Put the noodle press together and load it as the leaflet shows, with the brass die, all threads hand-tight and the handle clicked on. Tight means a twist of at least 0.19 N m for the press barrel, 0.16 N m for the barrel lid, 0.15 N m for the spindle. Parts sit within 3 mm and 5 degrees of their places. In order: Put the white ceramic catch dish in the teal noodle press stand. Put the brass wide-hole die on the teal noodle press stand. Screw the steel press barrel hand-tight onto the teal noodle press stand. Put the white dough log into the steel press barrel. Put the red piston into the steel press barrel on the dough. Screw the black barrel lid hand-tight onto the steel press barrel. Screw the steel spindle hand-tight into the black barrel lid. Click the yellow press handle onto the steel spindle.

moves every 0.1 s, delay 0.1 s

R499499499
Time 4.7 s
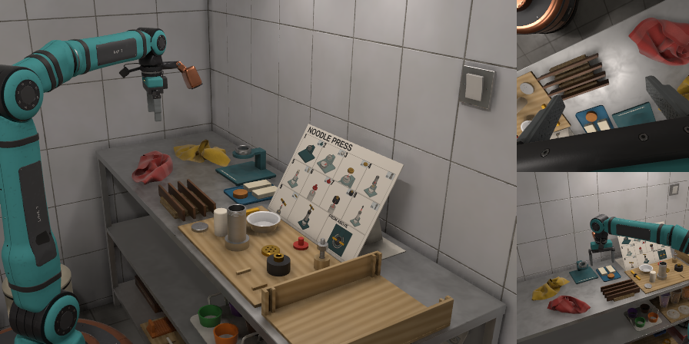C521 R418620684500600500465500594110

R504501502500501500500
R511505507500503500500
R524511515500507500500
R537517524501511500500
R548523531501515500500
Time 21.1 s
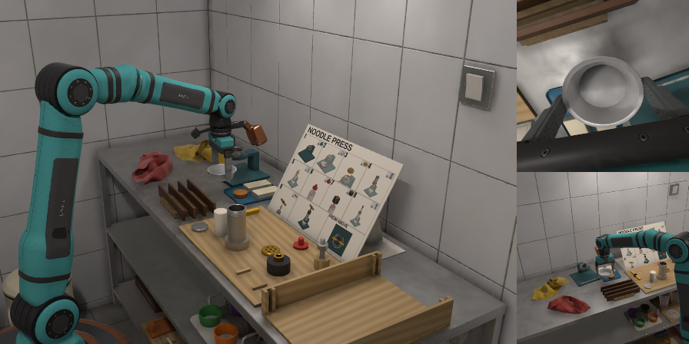C521 R468672694500600500452500588099

R493516556501491500500
R505512545501493500500
R517508533
R525504525
R529503521500500500500
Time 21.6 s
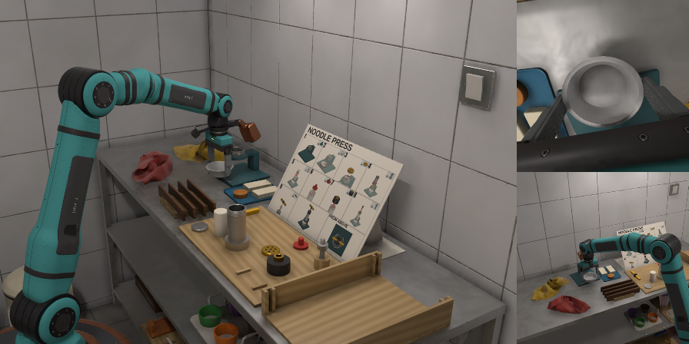C521 R469679716500600500442500582099

R529502520
R526502518
R522502514
R513500508
hold
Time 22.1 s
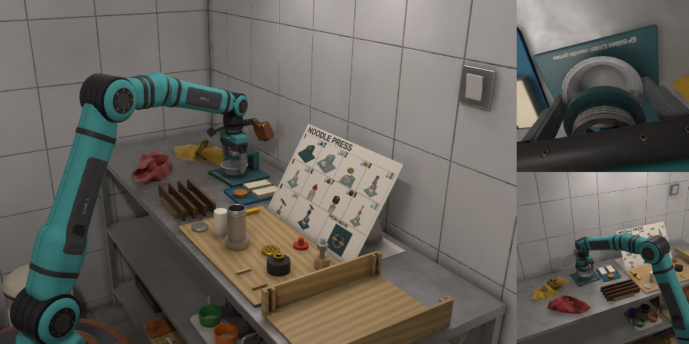C521 R481680725500600500442500582099

hold
hold
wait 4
R500497498
hold
hold
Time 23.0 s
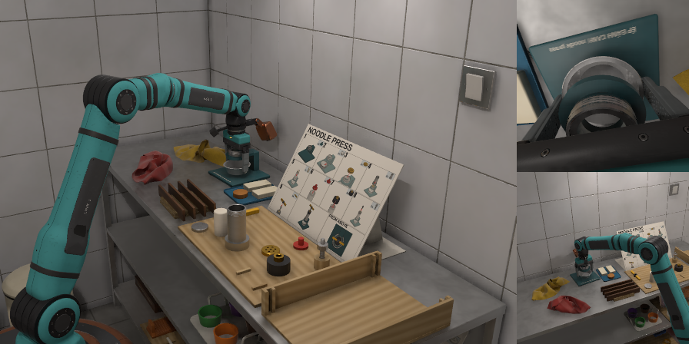C521 R481680725500600500442500582099

hold
R500502499
R500504499
R500504499
hold
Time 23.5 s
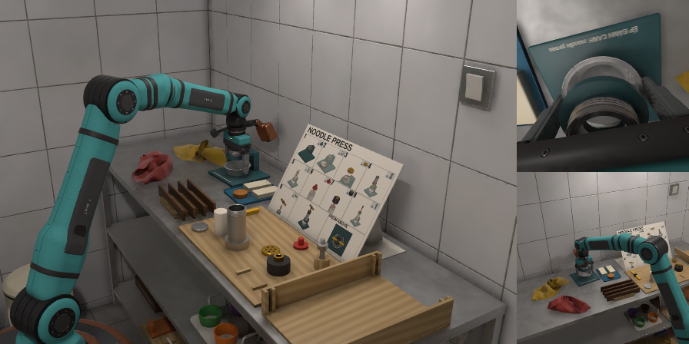C521 R481682725500600500442500582099

R499499499
hold
hold
R499499499500500500514
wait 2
R500498499
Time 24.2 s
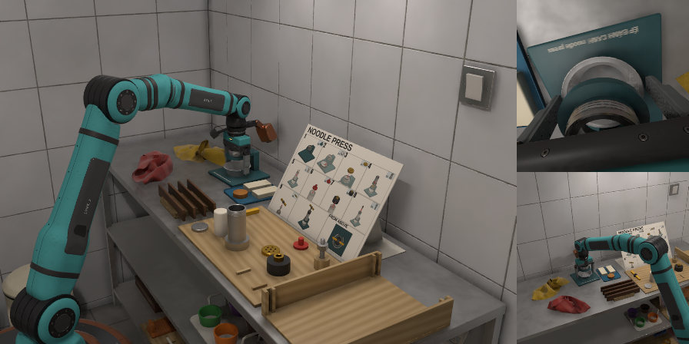C521 R481682725500600500442500582110

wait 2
R499489499
R499479499
R499464499
R500455499
R500454498
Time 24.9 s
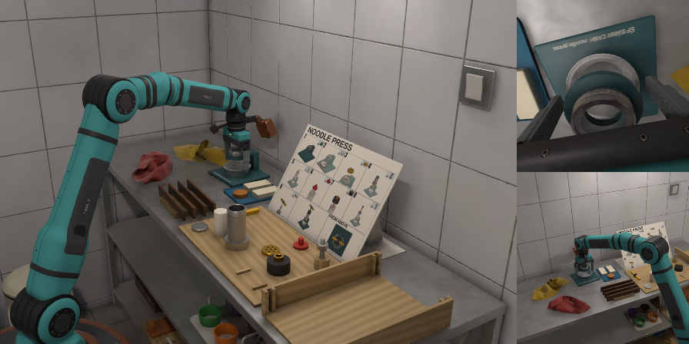C521 R481674725500600500442500582110

R500459496500499500500
R502469485500498500500
R505476472500497500500
R508480453500496500500
R511482440500495500462
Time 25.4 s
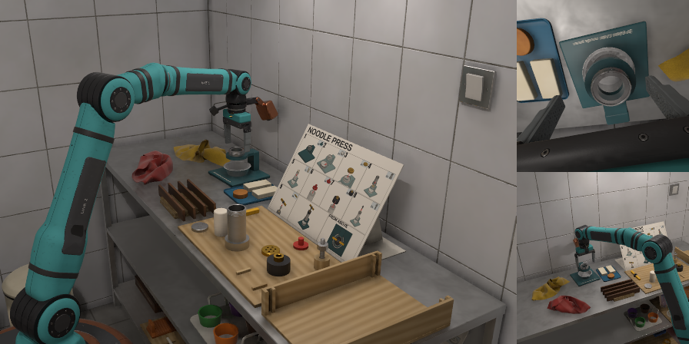C521 R483658719500600500440500580110

R512485432500494500500
R513488429500493500500
R513490428500493500500
R513492428500492500500
R513493428500492500500
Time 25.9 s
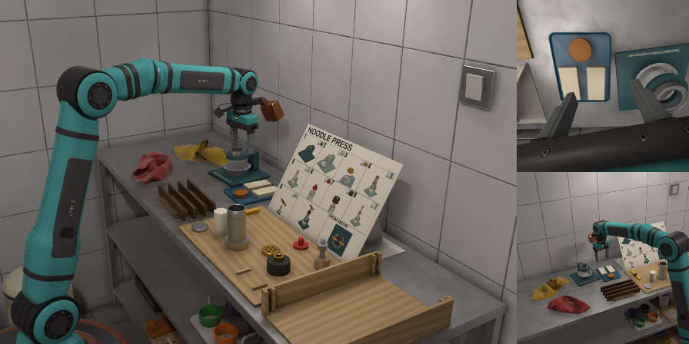C521 R489653688500600501432499573072

R513494428499492500500
R513496427499492500500
R513497427499491499500
R513499427500491499500
R513500428500491499500
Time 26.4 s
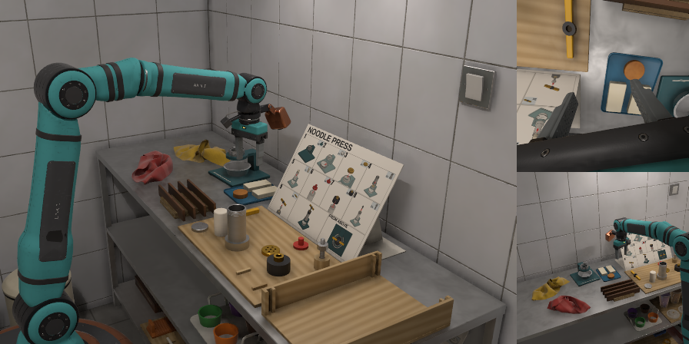C521 R495651655500600501423500563072

R513503428499492500500
R513504428499492500500
R513507428499492500500
R513509428499492500500
R513513429499492500500
